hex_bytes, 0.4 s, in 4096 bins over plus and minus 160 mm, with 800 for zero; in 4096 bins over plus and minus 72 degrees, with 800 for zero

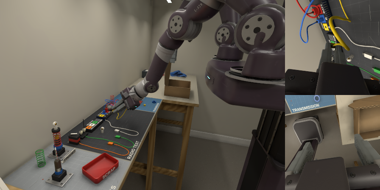R 206 129 1093, -1 100 1, 27 -1 96, 94. L -116 338 746, -72 66 20, 43 65 -62, 10. Base. Camera 1281, 1 33 94, 100 -4 0

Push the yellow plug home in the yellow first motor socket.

8008008008008008000008036A4928781810380FF1800800800
